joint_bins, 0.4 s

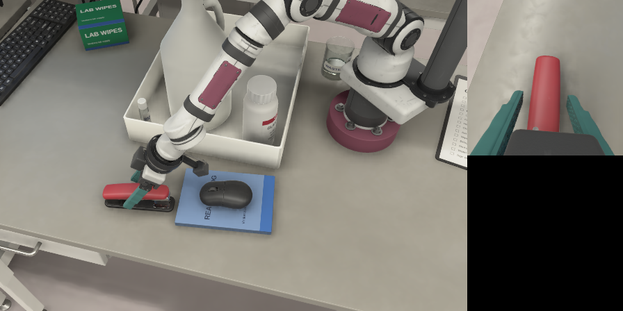R joints 5 52 87 -59 26 75, 554 -127 48, 39 -34 -85, -66 -75 0, 54. Camera 682 401 826, -36 -49 -79, -81 59 0

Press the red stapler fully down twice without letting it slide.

118 97 162 121 131 142 50
